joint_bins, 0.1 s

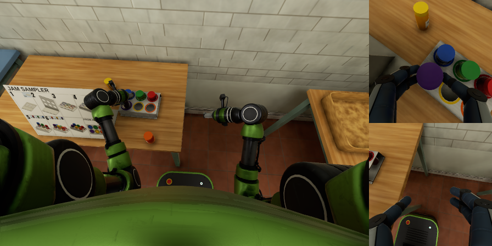R joints 1 -12 134 48 -98 79, 449 -125 167, 53 15 -84, 26 -97 -1, 76, tips 0 -47 145, 12 46 147, -12 46 147. L joints 25 -1 115 36 -83 89, 532 371 110, 41 27 -87, 50 -87 -3, 38, tips 0 27 144, 12 -28 146, -12 -29 146. Torso joints 619. Base. Camera 92 4 821, 41 2 -91, 6 -100 0

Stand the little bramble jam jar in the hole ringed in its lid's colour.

128 128 128 128 128 128 155 128 128 128 128 128 128 128 128 128 128 128 127 128 129 127 48 128 128 128 128 128 128 128 128 128 128 128 128 128
